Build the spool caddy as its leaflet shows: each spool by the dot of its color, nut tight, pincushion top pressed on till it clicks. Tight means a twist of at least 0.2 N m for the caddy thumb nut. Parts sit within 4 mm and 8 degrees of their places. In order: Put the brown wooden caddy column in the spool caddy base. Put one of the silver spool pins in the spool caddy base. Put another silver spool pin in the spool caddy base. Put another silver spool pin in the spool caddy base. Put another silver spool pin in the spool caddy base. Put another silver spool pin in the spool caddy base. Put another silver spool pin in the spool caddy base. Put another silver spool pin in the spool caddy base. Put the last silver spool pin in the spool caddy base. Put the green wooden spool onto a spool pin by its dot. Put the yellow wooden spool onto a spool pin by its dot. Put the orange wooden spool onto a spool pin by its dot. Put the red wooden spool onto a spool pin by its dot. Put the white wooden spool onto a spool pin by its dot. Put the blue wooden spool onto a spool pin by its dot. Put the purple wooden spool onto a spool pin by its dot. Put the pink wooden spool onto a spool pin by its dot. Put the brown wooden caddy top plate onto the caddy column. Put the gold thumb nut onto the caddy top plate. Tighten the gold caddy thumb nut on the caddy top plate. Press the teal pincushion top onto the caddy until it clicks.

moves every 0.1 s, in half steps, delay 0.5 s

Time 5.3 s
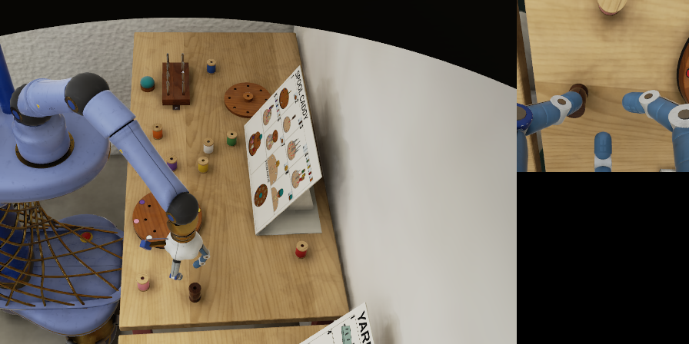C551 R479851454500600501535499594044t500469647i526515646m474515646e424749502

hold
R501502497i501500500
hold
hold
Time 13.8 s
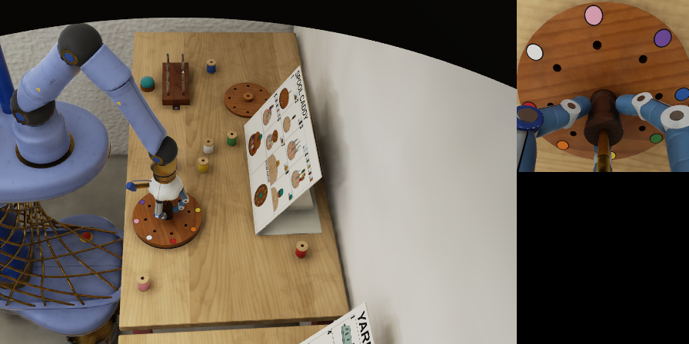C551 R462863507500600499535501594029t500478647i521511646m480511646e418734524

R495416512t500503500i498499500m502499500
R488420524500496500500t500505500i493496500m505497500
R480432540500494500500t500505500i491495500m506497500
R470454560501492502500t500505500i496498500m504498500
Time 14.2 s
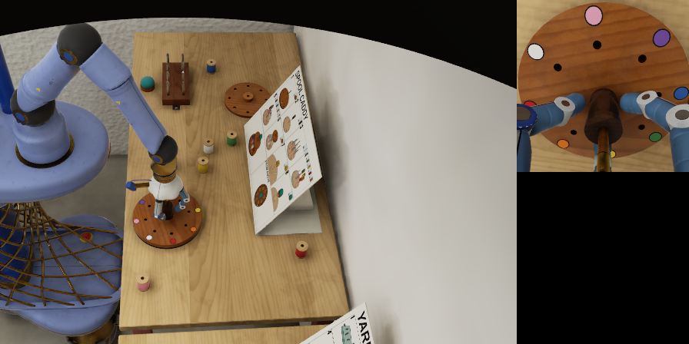C551 R462862507500600499535501594038t500473647i524513646m477513646e417733524

R463476577501492502500t500505500i496498500m504498500
R462494593501490502500t500501499i498499499m502499499
R463504604501490502500t500504498i492496497m507496497
R471510609503488501500t500501500i499500500m501500500
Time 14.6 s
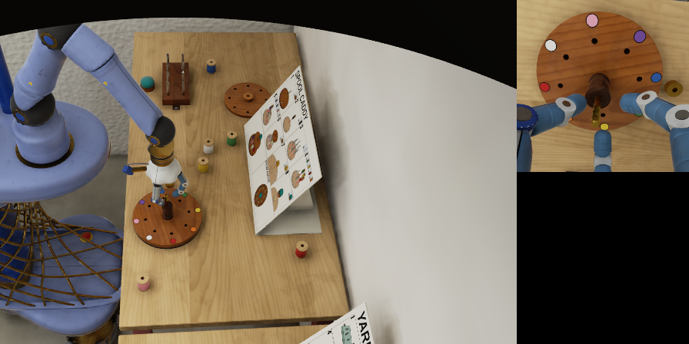C551 R461845509501600499534501594035t500475647i522513647m478513646e406726530

R480510611503488501500t500504499i496497498m504497498
R490510613503488501500t500507497i493496496m507496496
R496512615503488501500t500500501i502501501m499500501
R500512614503488501500t500499501i500500501m499500501
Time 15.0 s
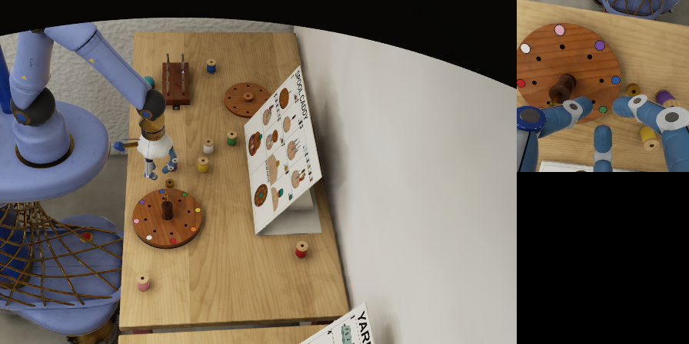C551 R454839525501600499528501596023t500480646i516510647m483510646e395721538

R505510614503488501500t500502500i497498499m503499500
R506510614503488501500t500498501i504502502m497502502
R507510615503488501500m497502502
R506510614503488501500
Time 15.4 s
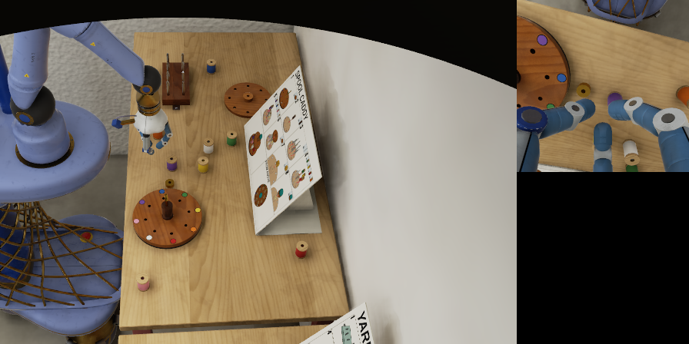C551 R449841548500600499520501598012t500485645i511506644m488507644e393720543

R507512615503488501500
R506512614502488499500
R506510614502488499500
R507510611502490499500
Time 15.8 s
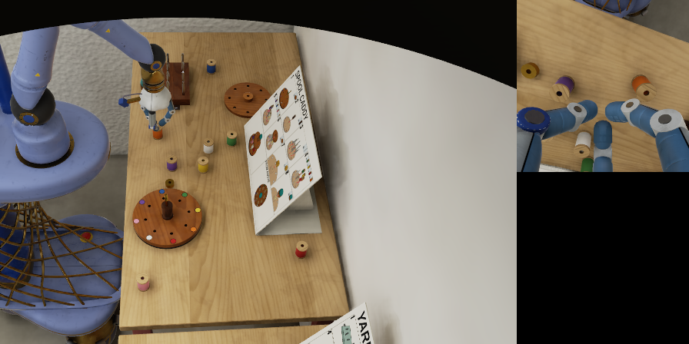C551 R450843569500600499512501599010t500485645i510506644m489507644e399722548

R508510608504492500500
R505510594504494500500
R504508579502494499500
R505504558
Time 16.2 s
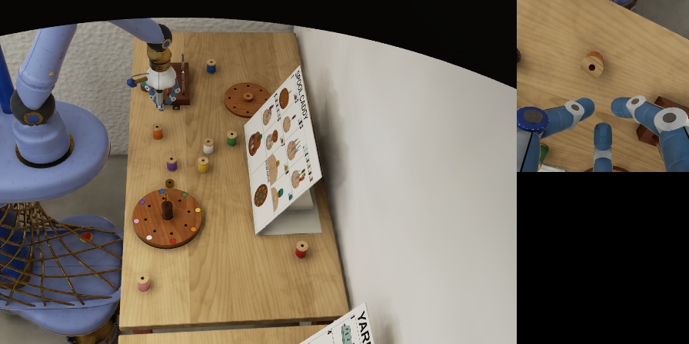C551 R452845592499600499503501600019t500482646i515509647m485509646e409727556

R505502540
R500502518
hold
R500500500
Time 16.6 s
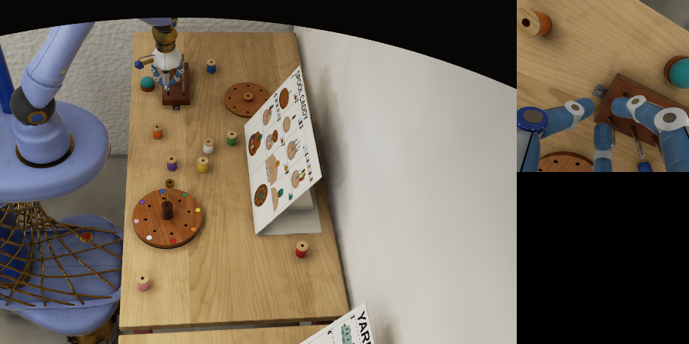C551 R454847616499600499496500600020t500482646i516509647m485509646e417734567

hold
R499502498
R495512496
R495522494
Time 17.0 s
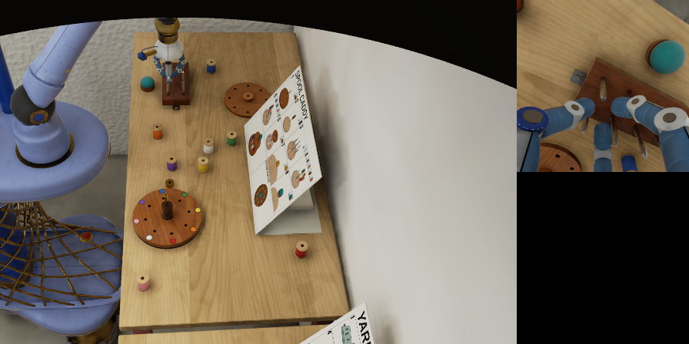C551 R455848627500600499494501600020t500482646i516509647m485509646e419737572

R495528494
R498530496t500503500i497498500m502499500
R499526498t500505500i495497500m504498500
R500520500t500505500
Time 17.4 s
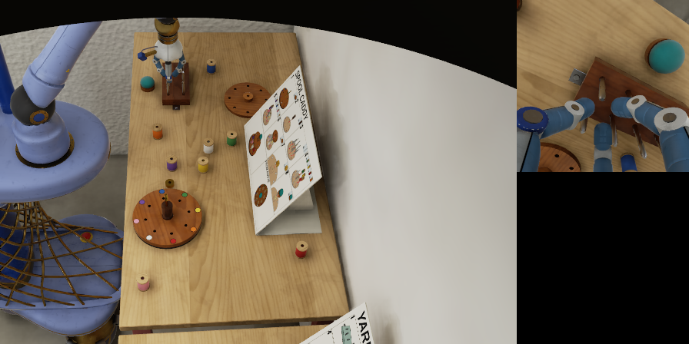C551 R454849627500600500494500600020t500482646i516509647m485509646e419737572

Rt500505500i495497500m504497500
R500502500t500505500i495497500m504497500
Rt500505500i495497500m504497500
Rt500500499i499499499m505498500
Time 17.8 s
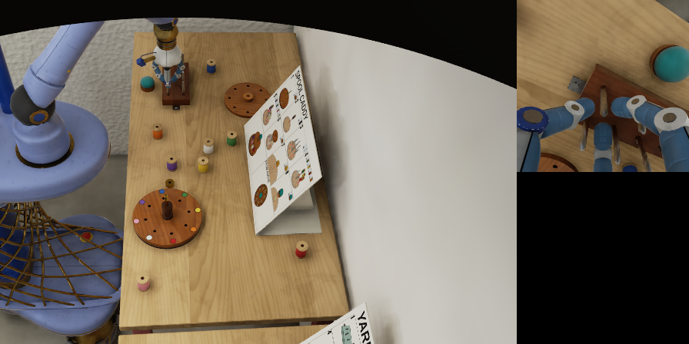C551 R454854626500600500494500600019t500483647i515509647m485509646e421739574

Rt500503498i495497497m503498498
R500498500t500507496i490494494m508496495
R500480500t500509496i488494493m509495494
R501462497
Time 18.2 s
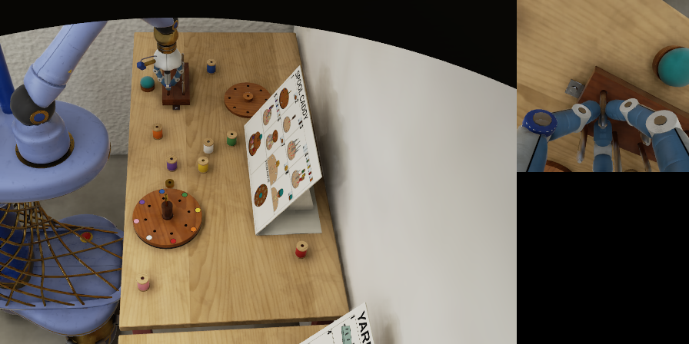C551 R453857626500600500494500600007t500489647i510506647m490506647e422740574

R503458487
R505464475i490494494
R513472446500502500500
R519476418500506500500
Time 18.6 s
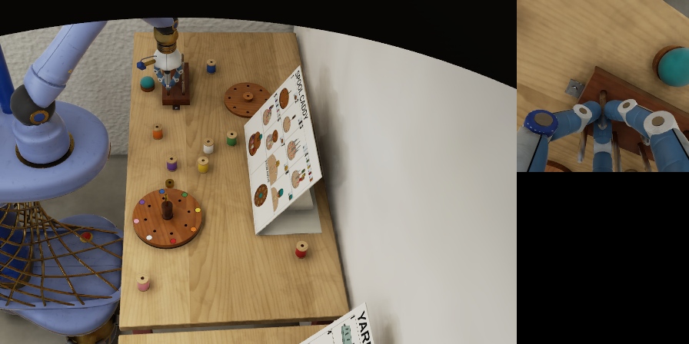C551 R453857626500600500494500600004t500490646i509505647m491505647e422740574

R523482400500508500500
R525486391498508501500
R527488390498508501500t500508496i489493493m510494493
R528490387498508501500i490493494m509495494
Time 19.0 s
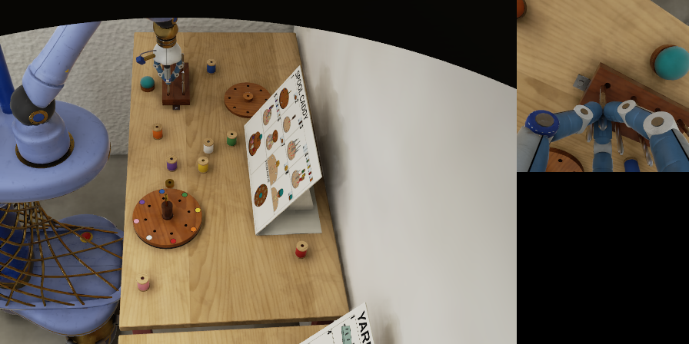C551 R454849623500600500494500600003t500490646i508505647m491505646e419736570

R526490388498508501500i489492493m510494494
R526490388498510501500t500507497i490493494m509495495
R525490391500510500500
R525490391499510498500t500509496i488492493m511494494
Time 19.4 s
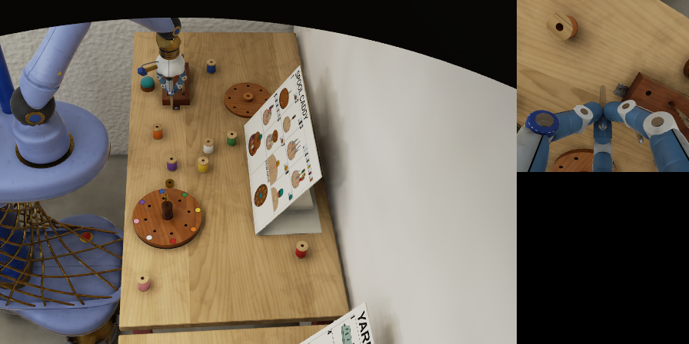C551 R458845607501600501498499600003t500490646i508505647m491505646e415730559

R528490387497512499500t500508496i490493494m509494495
R526490388498512501500i490494494m509495495
R524490389498510501500i490493494m509494494
R521490388497510499500i490494494m509495495
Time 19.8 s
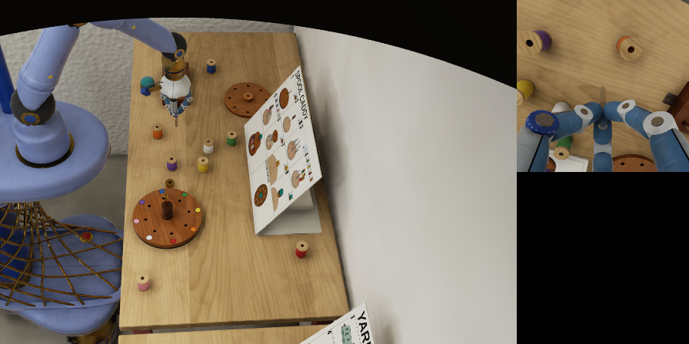C551 R463843583500600500505500600003t500490646i508505647m492505646e411727549

R518490385497512499500
R514490387500510500500t500509496i489493493m510494494
R507490386500510500500
R500492386497510499500t500507496i491493494m509495495
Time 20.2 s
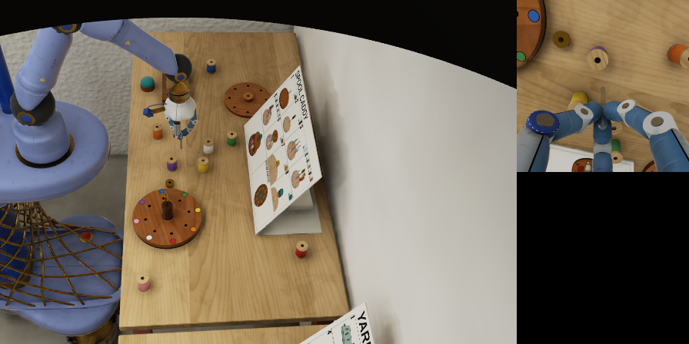C551 R469841556500600501514499599003t500490646i508505647m491505646e409726542

R488492385497510499500
R481494388498508501500t500508495i489492493m510494493
R478504395498508501500t500508496i490494494m509495495
R479518407498508501500i490493494m509494495
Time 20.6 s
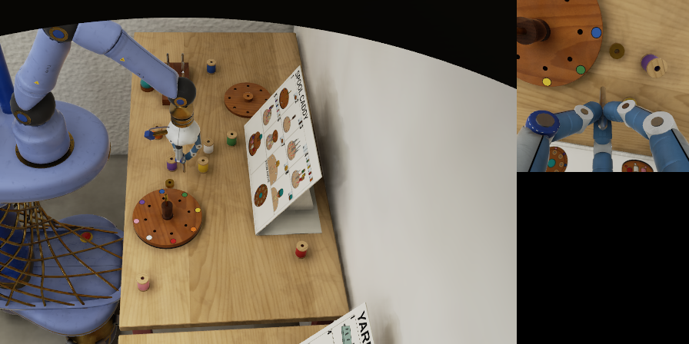C551 R472839535500600500521500598003t500490646i508505647m491505646e408726534

R481536429i490494494m508495495
R487550453499504498500i490493494m509494494
R493548477
R497536490t500509496i489492493m510494494
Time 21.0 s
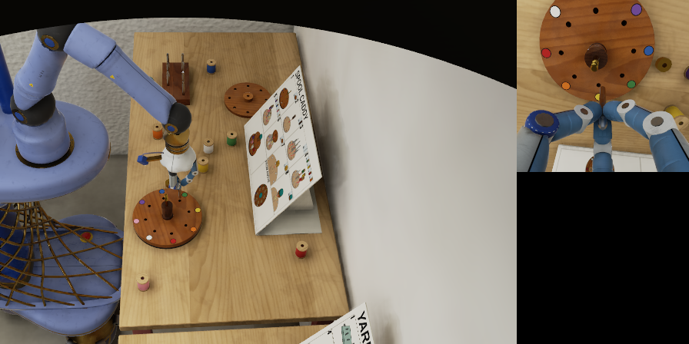C551 R470837508500600501528499596003t500490646i508504647m492505646e407727527

R499520498t500511495i487492492m512493493
Rt500508496i491494494m508495495
hold
hold
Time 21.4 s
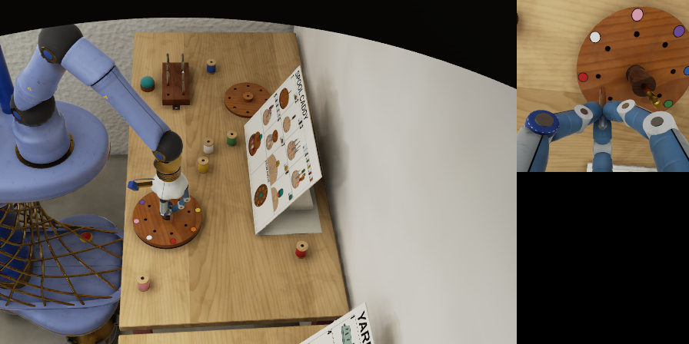C551 R466844493500600501532499595003t500490646i508504647m491504646e410730520

hold
R501508502498500501500
R501516502
R501518502499500503500
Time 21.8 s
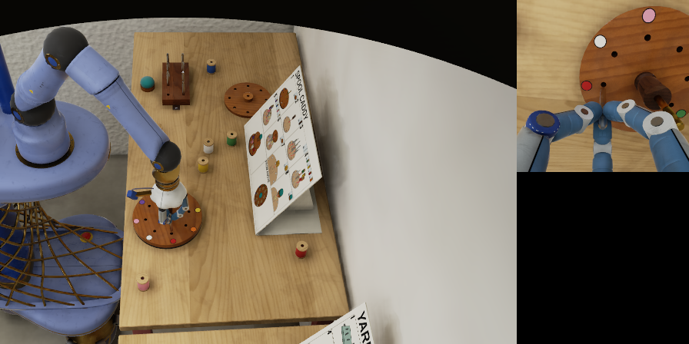C551 R466850492500600500532500595003t500491646i508504647m492504646e412732518

R500516500
R500516500
R500514500
R500514500
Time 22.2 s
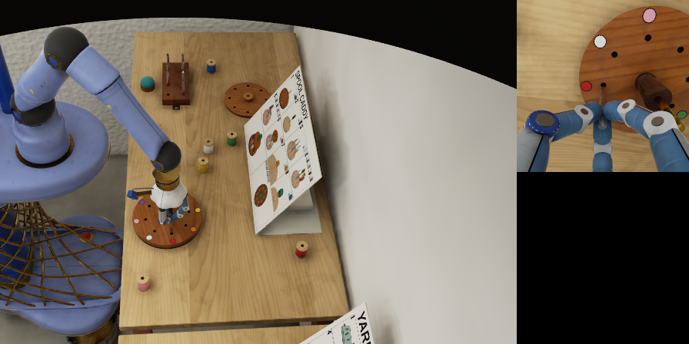C551 R466851492500600499532501595003t500490646i508504647m491505646e413732518

R500512500
R500508500
hold
hold
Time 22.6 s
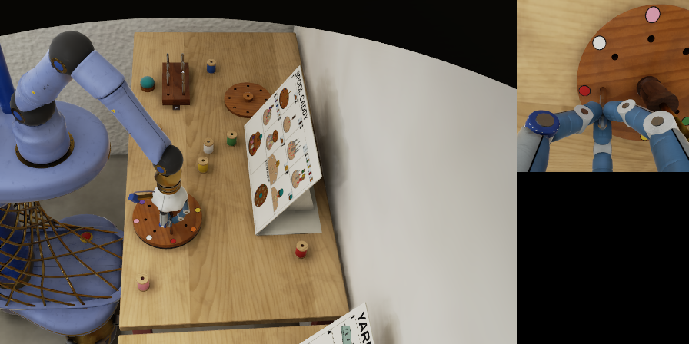C551 R466854492499600499532501595003t500490646i508504647m491505646e415734517

hold
R498502501t500504498i495497498m504497498
R498504501t500501500i499500500m501500500
R500504500t500499500i501500500m499500500
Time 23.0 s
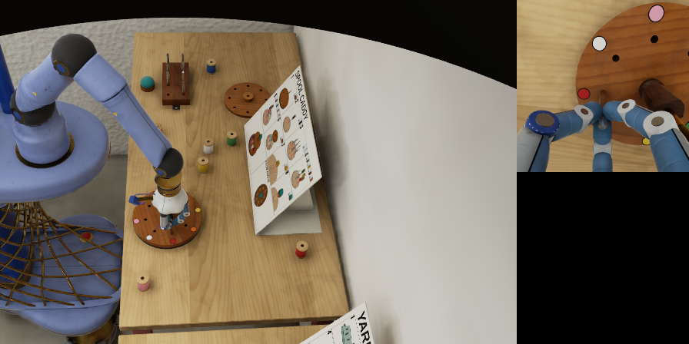C551 R466857492499600499532501595003t500490646i508504647m491505646e416735516

Rt500498500i501500500m499501500
Rt500498499i502501499m498501499
Rt500497499i502501499m497501499
Rt500496500i503502500m497502500
R500496500i503502500
R500478500
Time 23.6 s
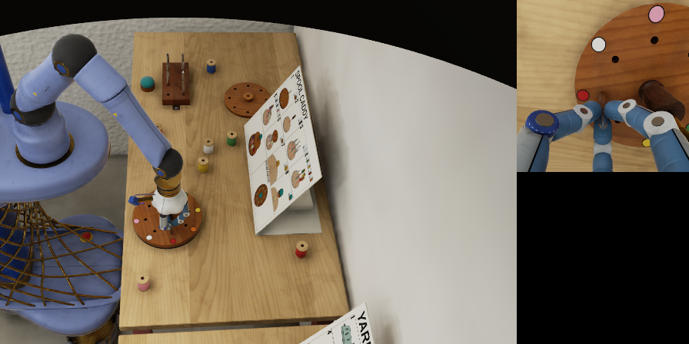C551 R466857492499600499532501595005t500489647i509505647m491505647e417735516

R501458502
R499438507500498500500
R499430516t500498500i502502500m497502500
R499434532500496500500
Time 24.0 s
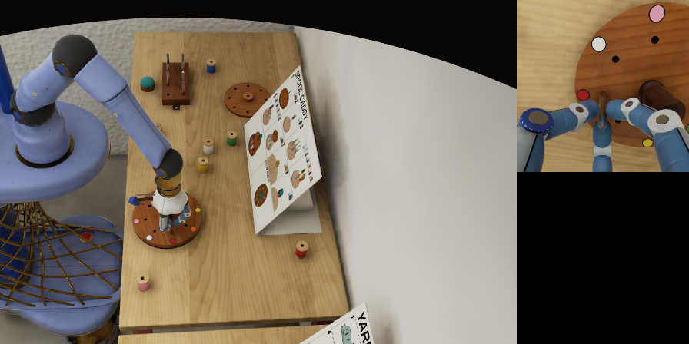C551 R466857492499600499532501595011t500486646i511506646m488506646e417735516

R501446551500494500500i502501500
R502460573501492502500
R499474590503490501500
R499488604503490501500
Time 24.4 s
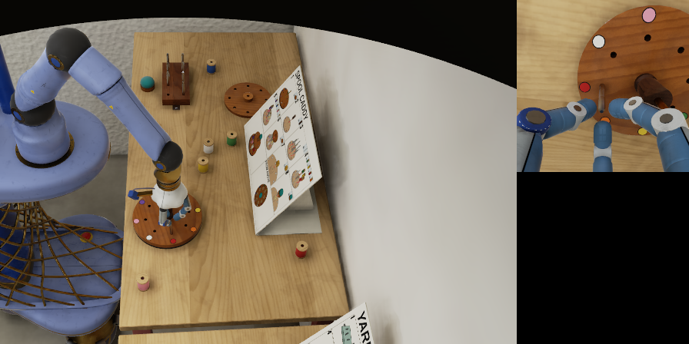C551 R466851492499600499532501595015t500484647i513508647m487507646e412732519

R498500611500488500500
R501508612500488500500
R499510613503488501500
R501510612503486501500
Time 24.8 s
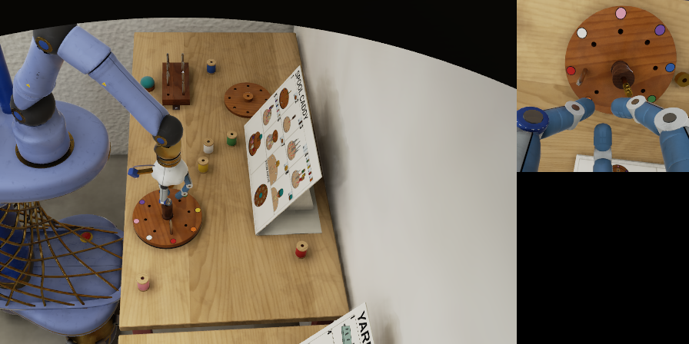C551 R466838503499600499528501596020t500482647i515509647m484509646e405726527

R499512613503486501500
R498512611502486499500
R499512613502486499500
R499510613503486501500
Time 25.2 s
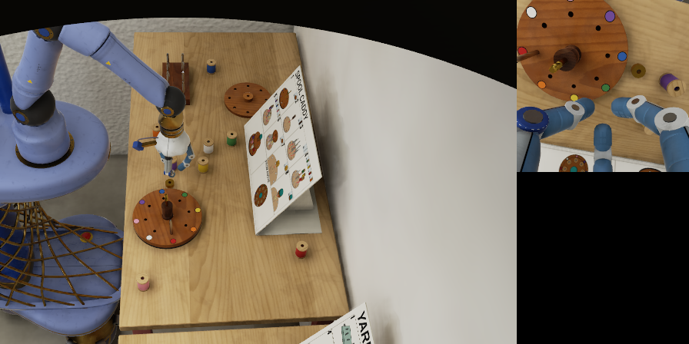C551 R466837526500600498520502598020t500482647i516509647m484509646e403724534

R500510610503486501500
R498512611502486499500
R499512613502486499500
R499512613502486499500
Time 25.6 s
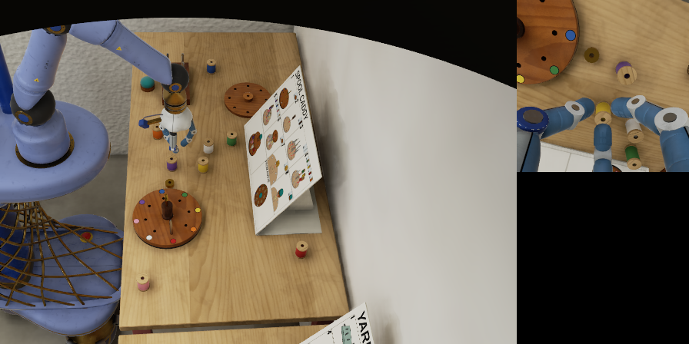C551 R466839546499600499511501599020t500482647i516509647m484509646e405724540

R498510611502486499500
R498510611502488499500
R498512611502488499500
R499512613503490501500
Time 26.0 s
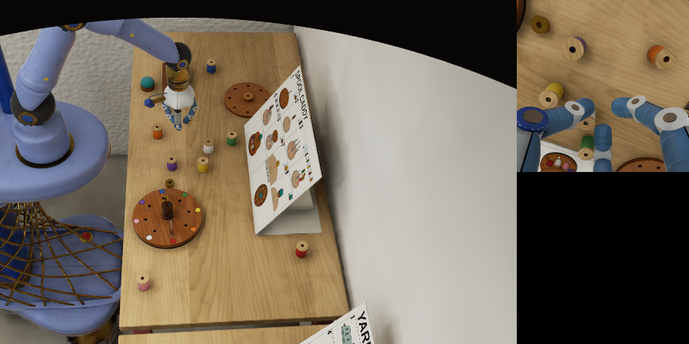C551 R467842573500600499500501600020t500482647i516509647m484509646e411727547

R499510608502490499500
R498510593502492499500
R499508577502494499500
R500506556
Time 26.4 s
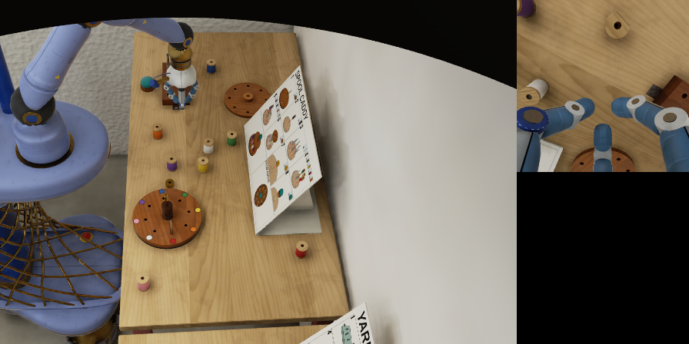C551 R467844596500600499490501599020t500482647i516509647m484509646e418731556

R501502538
R500500518
hold
R500500500
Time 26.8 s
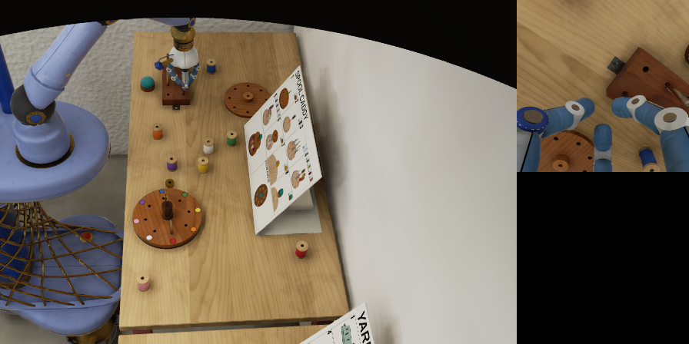C551 R467846619500600499483501598020t500482647i516509647m484509646e424739567

R500500500
R499502498
R495510494
R491520491
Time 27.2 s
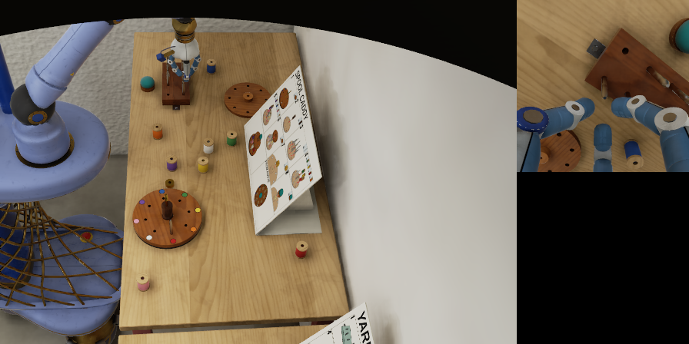C551 R467847628500600499482500598020t500482647i516509647m484509646e426742572

R490528494
R494530496t500503500i498499500m502499500
R496526497t500505500i496498500m503498500
R499518498t500505500i496498500m503498500
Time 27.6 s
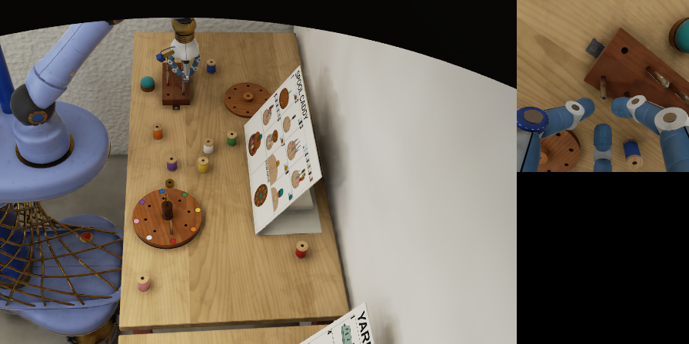C551 R467847628500600500482500598020t500482647i516509647m484509646e426742572

R502508499t500505500i496498500m504498500
Rt500505500i495497500m504498500
R500500500t500505500m504498500
Rt500505500i495497500m504498500
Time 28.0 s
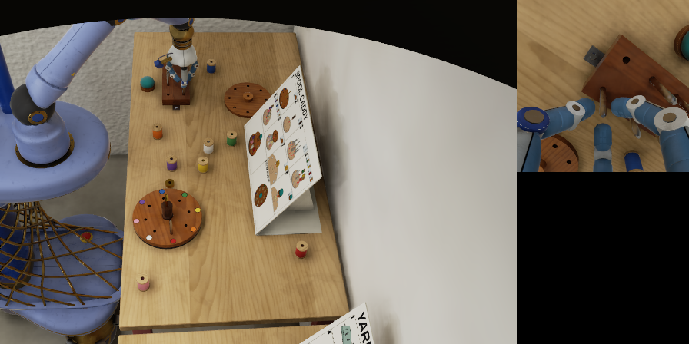C551 R465853627500600500482500598019t500483647i515509647m484509646e427743573

Rt500501500i498499499m501499500
R500498500t500504497i493496495m506496496
R500482500t500508495i488493492m511493493
R501464497t500511493i486492491m514493491
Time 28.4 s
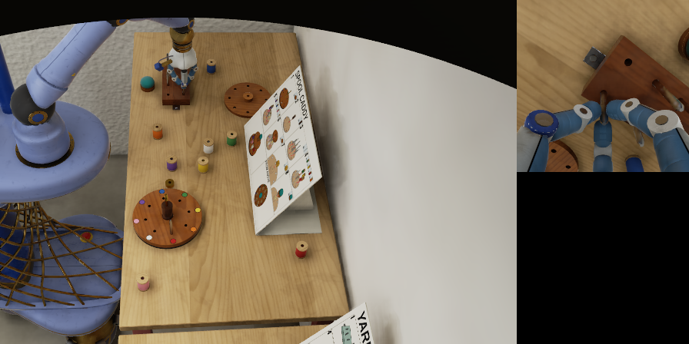C551 R465855627500600500482500598008t500489647i511506647m488507646e428744573

R499458489t500510494
R495464478i487493492
R490472454t500509495
R484480425500502500500
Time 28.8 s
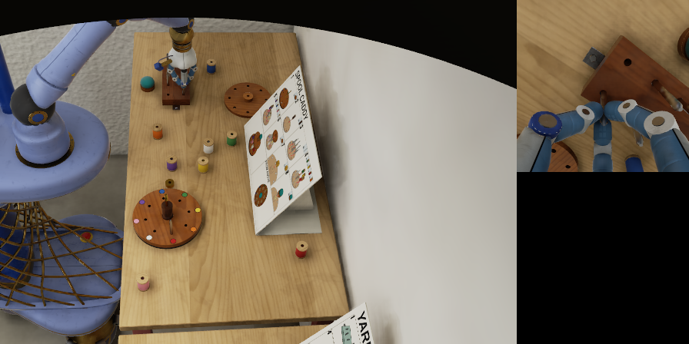C551 R465855627500600500482500598004t500491647i508505646m490505646e428744573

R480486404500504500500
R480490396498506501500
R480492391498506501500
R480494391498506501500
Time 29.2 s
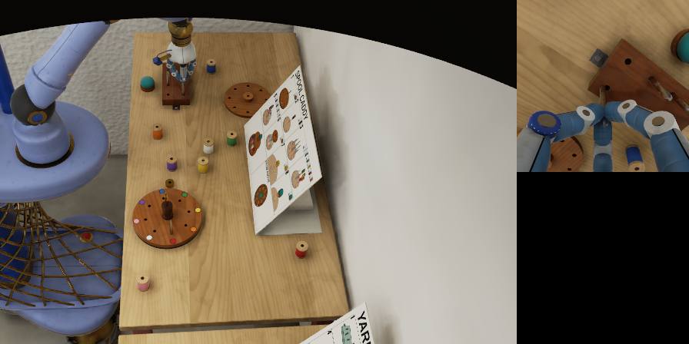C551 R465847623500600500482500598002t500493646i508505646m491505646e424740570

R478494392499506503500
R478494392499506503500
R478494392498508501500
R480494391498508501500
